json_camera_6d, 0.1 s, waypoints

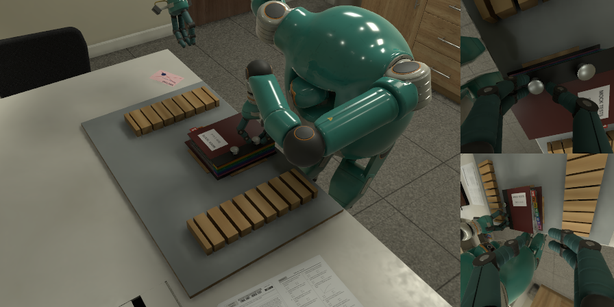R -133 -361 1373, 29 92 27, -47 -11 88, 35, tips 0 -27 145, 12 25 146, -12 26 146. L 78 -47 1318, 0 74 68, -98 14 -15, 25, tips 0 22 145, 12 -20 146, -12 -21 146. Base. Camera 947, 0 -74 -67
{"right": {"position": [-0.133, -0.361, 1.373], "rotation": [-0.837, 0.377, -0.396, -0.466, -0.115, 0.877], "gripper": 0.035, "thumb": [0.000, -0.027, 0.145], "index": [0.012, 0.025, 0.146], "middle": [-0.012, 0.026, 0.146]}, "left": {"position": [0.078, -0.047, 1.318], "rotation": [0.210, 0.661, -0.720, -0.978, 0.145, -0.152], "gripper": 0.025, "thumb": [0.000, 0.022, 0.145], "index": [0.012, -0.020, 0.146], "middle": [-0.012, -0.021, 0.146]}, "base": [0.000, 0.000, 0.000]}

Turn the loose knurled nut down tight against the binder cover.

{"right": {"position": [-0.131, -0.361, 1.373], "rotation": [-0.833, 0.380, -0.401, -0.474, -0.119, 0.872], "gripper": 0.036, "thumb": [0.000, -0.027, 0.145], "index": [0.012, 0.025, 0.146], "middle": [-0.012, 0.026, 0.146]}, "left": {"position": [0.079, -0.047, 1.318], "rotation": [0.768, 0.431, -0.474, -0.640, 0.520, -0.565], "gripper": 0.017, "thumb": [0.000, 0.016, 0.146], "index": [0.012, -0.017, 0.147], "middle": [-0.012, -0.017, 0.147]}, "base": [-0.001, 0.000, 0.000]}
